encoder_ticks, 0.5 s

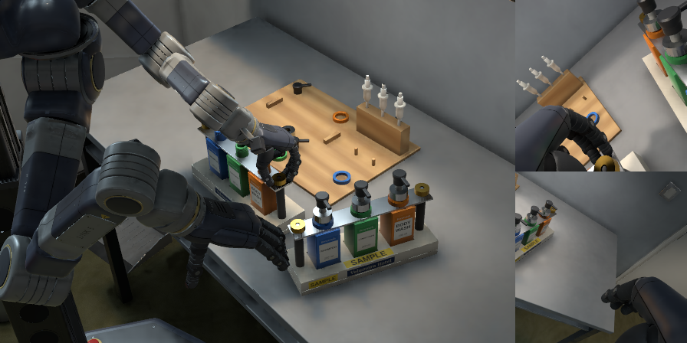R joints 106 57 -40 99 81 -108 -35, 271 -522 384, 0 0 -100, 98 20 0, 96, tips 15 -12 123, 21 106 124, 4 106 125, -13 107 122, -28 104 102. L joints -9 34 -66 84 -6 -99 89, 420 -66 143, 0 0 -100, -94 -33 0, 24, tips 14 -27 124, 24 -67 125, 6 -65 126, -10 -40 66, -22 -40 59. Torso joints 704. Base. Camera 212 -1287 1160, 10 77 -63, 98 -19 -7
3259,2697,1591,3173,2968,815,1650,96,15,-12,123,21,106,124,4,106,125,-13,107,122,-28,104,102,1942,2436,1300,3002,1976,921,3063,24,14,-27,124,24,-67,125,6,-65,126,-10,-40,66,-22,-40,59,704,0,0,2048

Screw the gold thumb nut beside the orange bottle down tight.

3260,2695,1591,3172,2967,816,1647,96,15,-12,123,21,106,124,4,106,125,-13,107,122,-28,104,102,2220,2410,1125,3124,2089,1202,2622,17,16,-32,123,24,-61,125,6,-59,124,-10,-40,65,-21,-40,59,705,0,0,2048
